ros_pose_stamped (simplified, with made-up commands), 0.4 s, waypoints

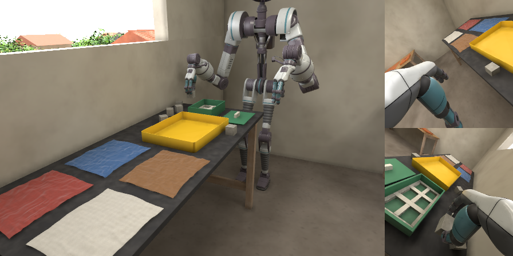R 479 -358 137, 0 0 -100, 99 16 0, 45, tips 21 25 153, 30 90 154, 6 90 154. L 723 350 215, 0 0 -100, -100 0 0, 119, tips 21 13 152, 30 -130 154, 6 -130 154. Base. Camera 2142 700 565, -79 -50 -35, -53 85 -3
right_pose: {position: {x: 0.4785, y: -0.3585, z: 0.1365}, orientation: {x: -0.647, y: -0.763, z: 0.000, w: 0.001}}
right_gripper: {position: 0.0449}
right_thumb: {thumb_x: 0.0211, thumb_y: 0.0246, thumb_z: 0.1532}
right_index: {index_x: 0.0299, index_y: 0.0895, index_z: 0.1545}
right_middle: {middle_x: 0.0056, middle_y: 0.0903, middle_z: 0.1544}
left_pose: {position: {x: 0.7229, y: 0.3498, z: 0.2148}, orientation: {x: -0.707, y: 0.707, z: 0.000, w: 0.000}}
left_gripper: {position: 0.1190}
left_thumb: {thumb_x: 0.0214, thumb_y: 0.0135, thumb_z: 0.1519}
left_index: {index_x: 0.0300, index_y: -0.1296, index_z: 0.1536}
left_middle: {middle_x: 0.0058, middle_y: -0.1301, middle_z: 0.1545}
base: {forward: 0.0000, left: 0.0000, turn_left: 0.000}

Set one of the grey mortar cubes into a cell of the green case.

right_pose: {position: {x: 0.5350, y: -0.2363, z: 0.1429}, orientation: {x: -0.676, y: -0.737, z: 0.001, w: 0.002}}
right_gripper: {position: 0.0301}
right_thumb: {thumb_x: 0.0224, thumb_y: 0.0418, thumb_z: 0.1501}
right_index: {index_x: 0.0296, index_y: 0.0780, index_z: 0.1518}
right_middle: {middle_x: 0.0058, middle_y: 0.0850, middle_z: 0.1526}
left_pose: {position: {x: 0.7226, y: 0.3501, z: 0.2141}, orientation: {x: -0.707, y: 0.707, z: 0.000, w: 0.000}}
base: {forward: -0.0001, left: -0.0001, turn_left: 0.000}
